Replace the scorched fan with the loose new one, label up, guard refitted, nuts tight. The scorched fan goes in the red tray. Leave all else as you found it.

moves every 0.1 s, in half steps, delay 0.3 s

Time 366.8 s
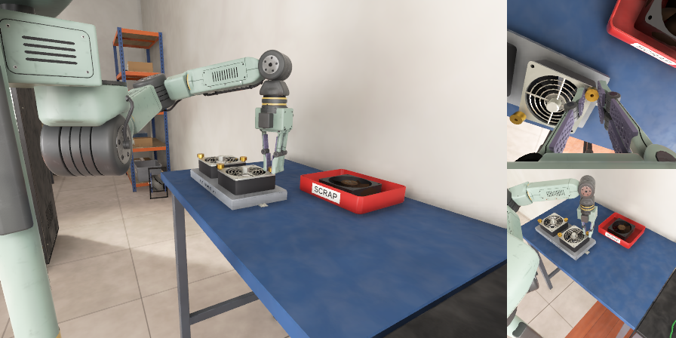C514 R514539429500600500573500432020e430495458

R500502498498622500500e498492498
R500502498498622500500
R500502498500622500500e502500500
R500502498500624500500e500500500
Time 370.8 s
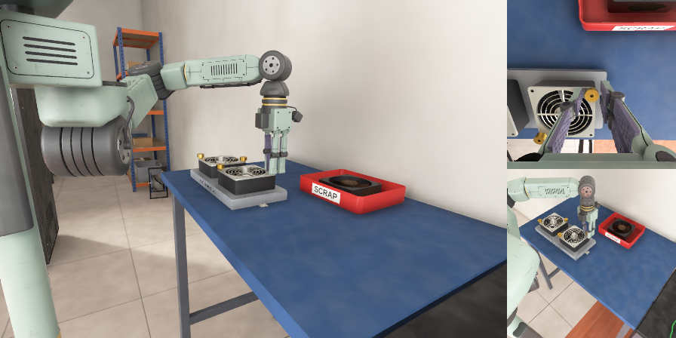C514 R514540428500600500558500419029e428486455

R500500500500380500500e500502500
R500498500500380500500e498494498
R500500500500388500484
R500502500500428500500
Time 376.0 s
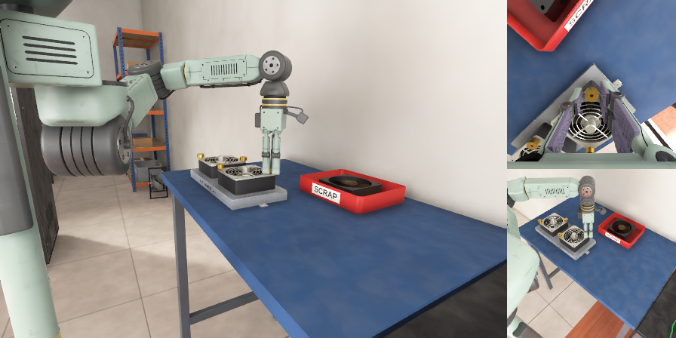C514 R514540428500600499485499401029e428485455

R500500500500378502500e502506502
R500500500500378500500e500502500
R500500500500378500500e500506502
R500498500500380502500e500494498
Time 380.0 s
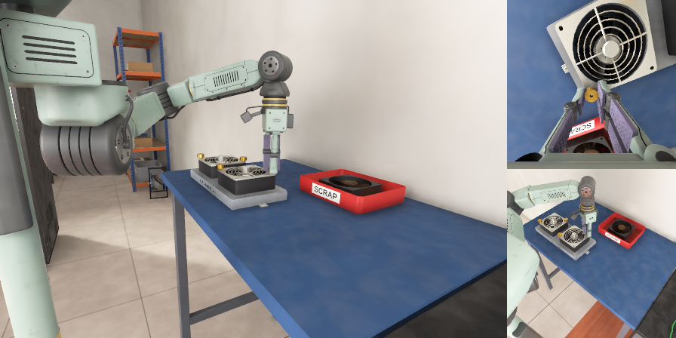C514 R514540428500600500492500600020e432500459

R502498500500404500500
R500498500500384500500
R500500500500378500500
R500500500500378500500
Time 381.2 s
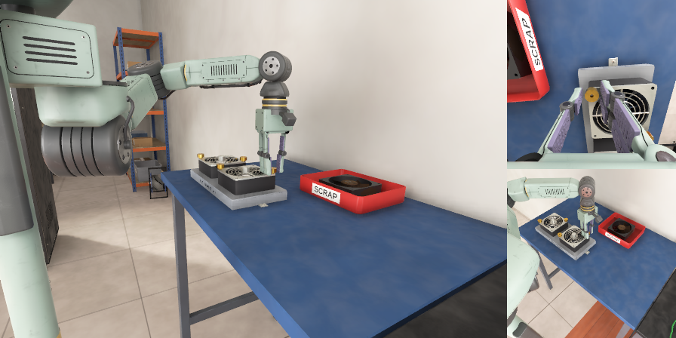C514 R514540428500600500414500449030e428485455

R500500500500380500500e498500500
R498500500500378500500e496496500
R500500500500378500500e500506502
R500500500500378500500e498496498
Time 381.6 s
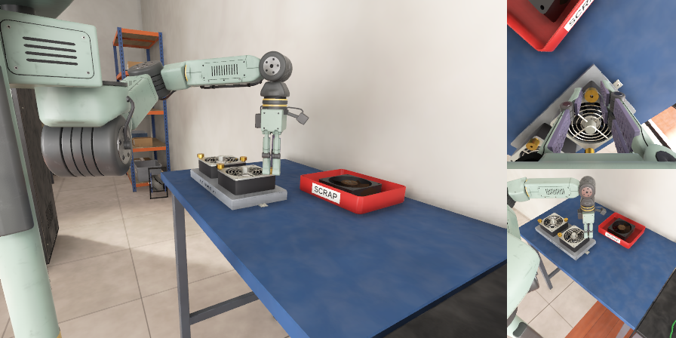C514 R514540428500600500485500401030e428486455

R500500500500380500500e500502500
R498498500500380502500e500496500
R500500500500378502500e502508504
R500500500500378500500e502506502
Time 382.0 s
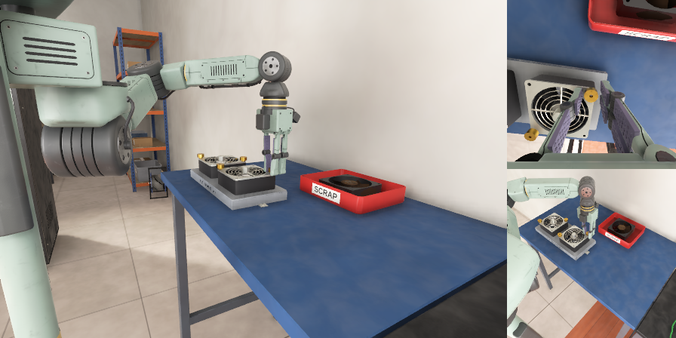C514 R514540428501600500567499426030e428486455

R500500500500380500500e500502500
R500500500500376500500
R500502500500384502483e499476490
R500500500500430502500
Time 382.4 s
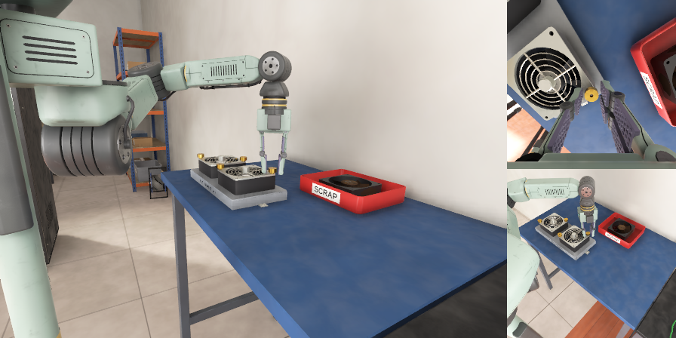C514 R514540428500600500600500505030e428486455

R500500500500482500500e502510504
R500500500500544500500
R500500500500590500500
R500500500500612498500
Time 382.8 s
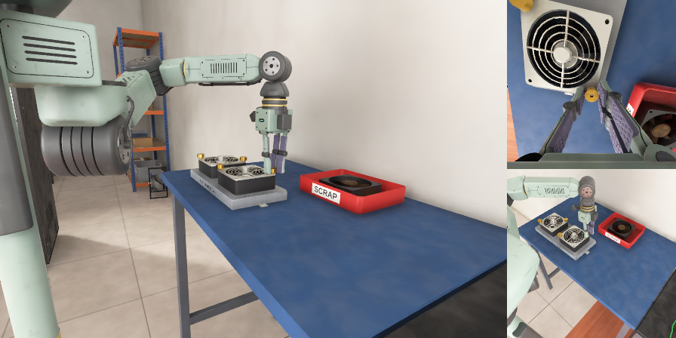C514 R514540428500600500577500564021e427483454

R500500500500614498491
R500500500498614500500
R500500500498614500500e507526507
R500500500500616500500e504510502
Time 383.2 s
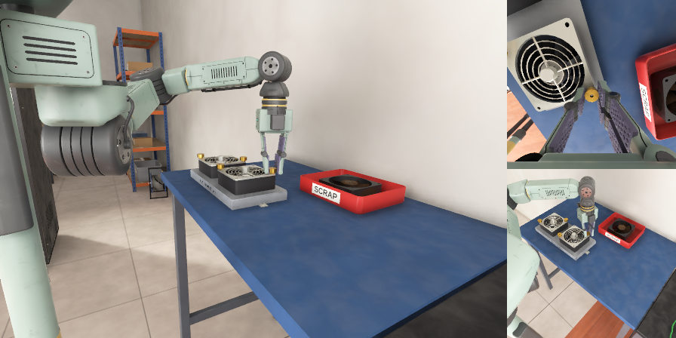C514 R514540428500600500600500507020e429489456

R500498500500614498500e502508502
R500498500500614498500e498500500
R500498500500614500500
R500498500498614500500e498496500
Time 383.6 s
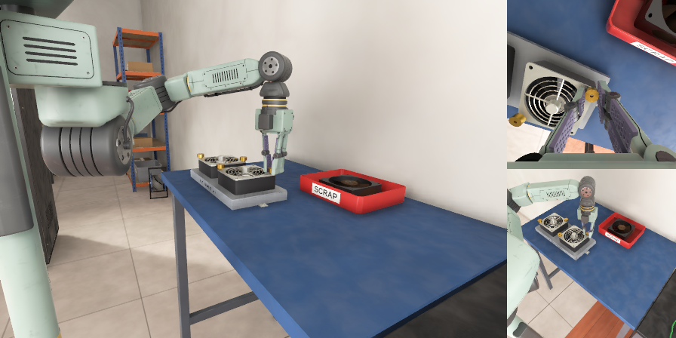C514 R514540428500600500572500430020e430495458

R500498500498614500500e498496500
R500498500500614498500e494490497
R500498500500614498500e500502500
R500498500500614500500e500498500
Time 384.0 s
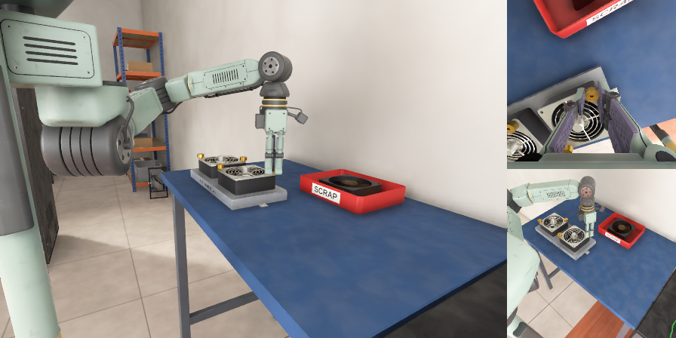C514 R514540429500600500497500400020e430496458

R500498500500614500500e500498500
R500498500500612500500e502502500
R500498500500616500500e500498500
R500498500500614498500
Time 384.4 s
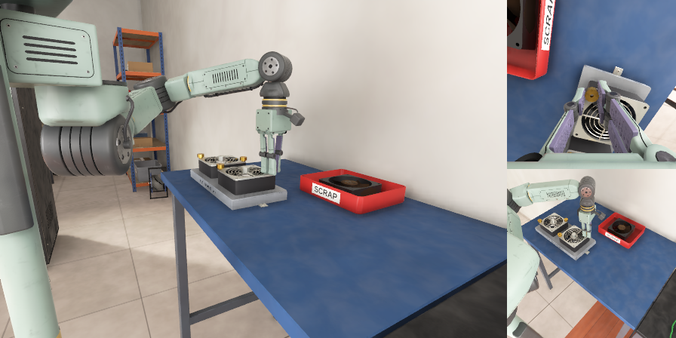C514 R514540429500600500424500434020e430495458

R500498500500616498500e498494498
R500498500500614500500
R498496500500618500500e500494498
R500496500500616500500e498496500
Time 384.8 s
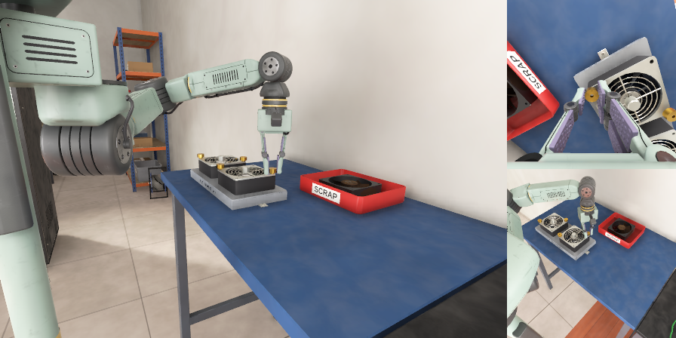C514 R514540428500600500401500511020e430496458

R502496500500608498500
R502496500500572498500
R502496500500530500500
hold
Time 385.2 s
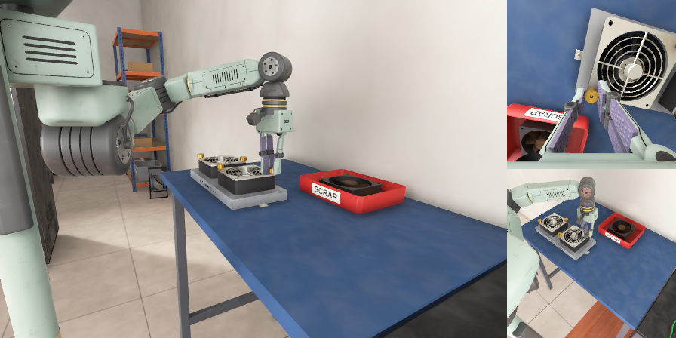C514 R514540428500600500441500580020e430495458

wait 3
R498494500
R498492500
hold
hold
R498492500500538500500e493474493
R498492500500568498500e492480495
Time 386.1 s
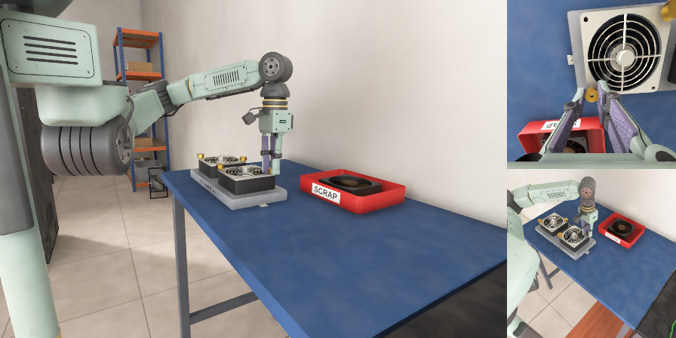C514 R514540428500600500459500591020e431498458

R498492500500554498500
R500492502500522500500
hold
R500492500500502500500
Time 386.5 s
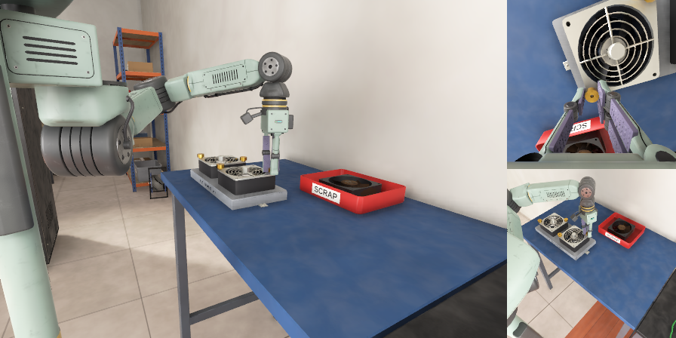C514 R514540428500600500487500599020e430495458

R500492500500502500512
hold
hold
hold
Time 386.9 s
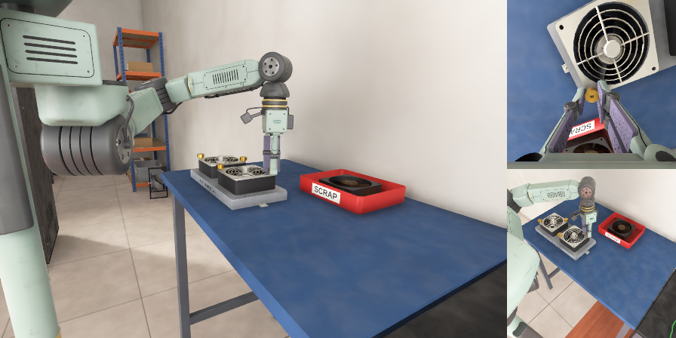C514 R514540428500600499491501600020e430496458

hold
hold
hold
hold
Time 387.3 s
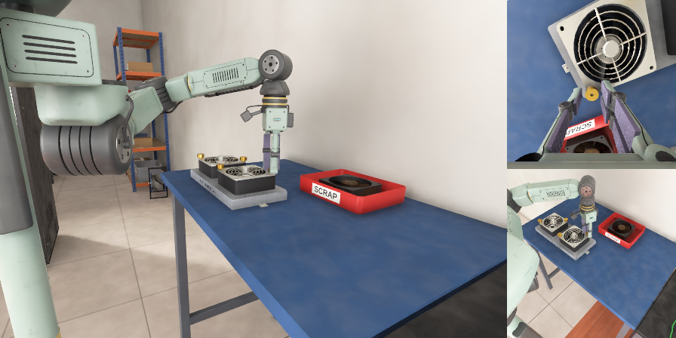C514 R514539428500600500492500600032e431495458

hold
R500502500
R500504500
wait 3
R500484500500498498500
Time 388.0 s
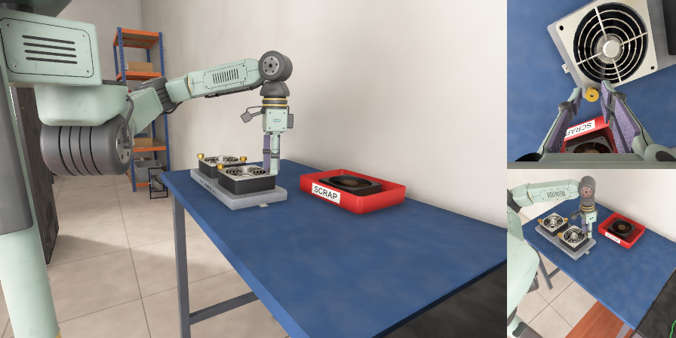C514 R514540428500600499492501600032e431496458

R500464502503496494510
R502442502512486481500
R504428502522474464519
R504416502527466450500
R504414502525466446512
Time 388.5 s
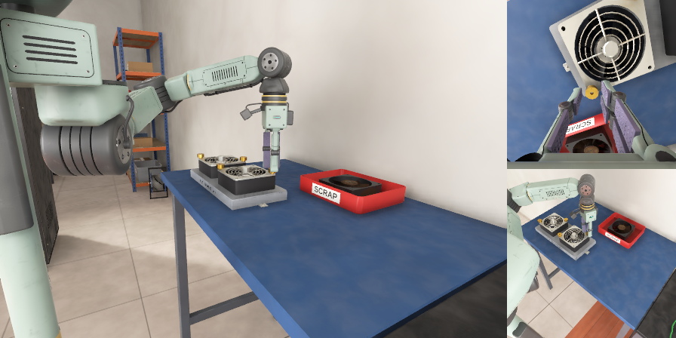C514 R514537428502600500491500600034e430494458

R504424502519472452500
R502436502514478459500
R502464502509486475500
hold
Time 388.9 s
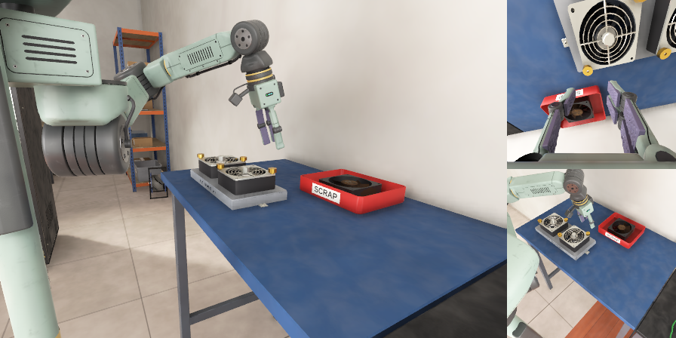C514 R515520429530593521468490594056e418487454

R502500500
hold
hold
hold
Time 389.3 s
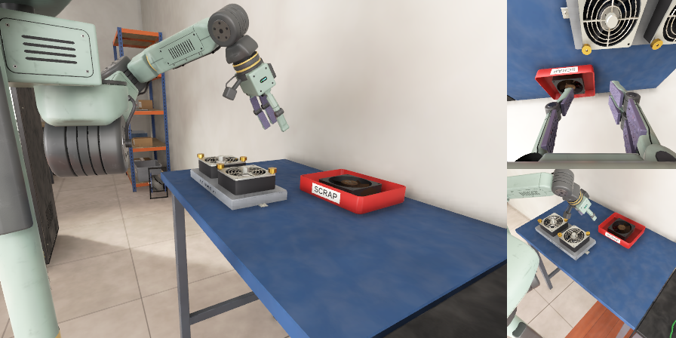C514 R515511429545583531455491589060e411485452

hold
hold
hold
hold
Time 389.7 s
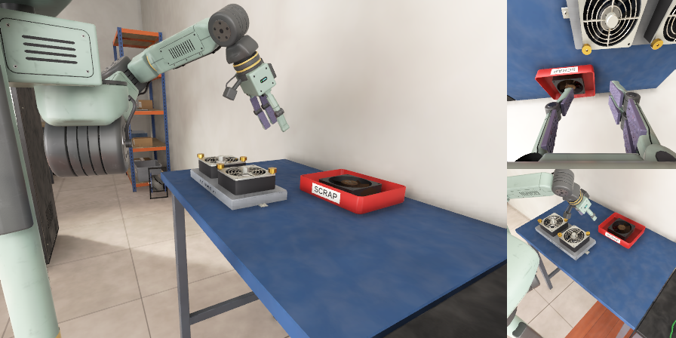C514 R515511429545584531455491589060e412485452

hold
hold
hold
hold
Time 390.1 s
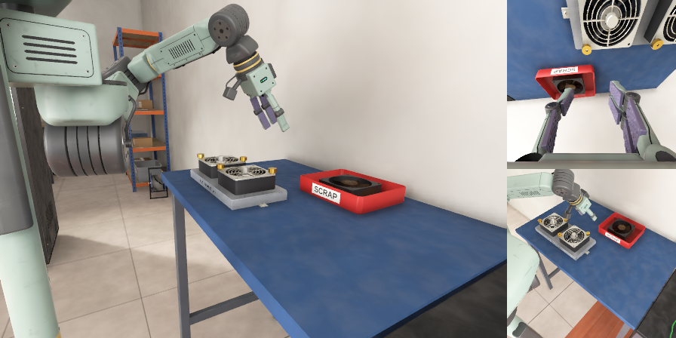C514 R515511429545584531455491589060e412485452

done
